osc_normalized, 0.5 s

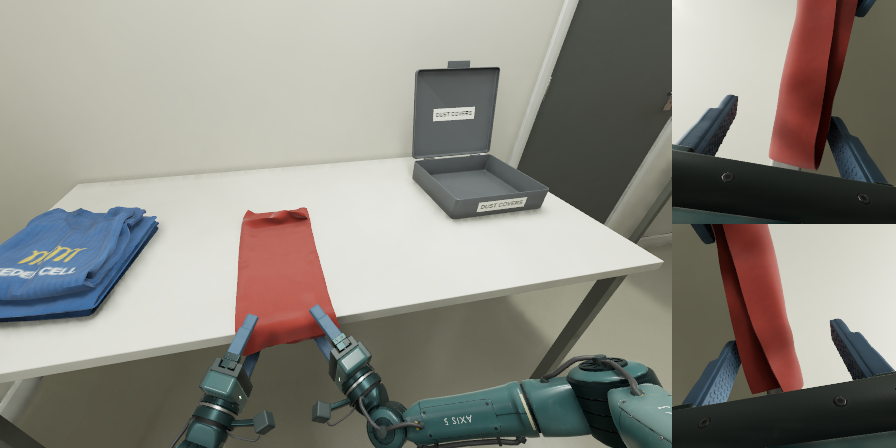R 489 -55 795, 89 43 18, -20 -1 98, 85. L 491 65 795, 88 -43 17, 19 1 -98, 85. Base. Head -11 34. Camera 116 -18 1290, 81 -16 -57, -20 -98 0

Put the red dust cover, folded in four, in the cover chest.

[-0.029, -0.009, 0.062, 0.000, 0.000, 0.000, -0.54, -0.031, 0.004, 0.064, 0.000, 0.000, 0.000, -0.55, 0.000, 0.000, 0.000, 0.000, 0.000]
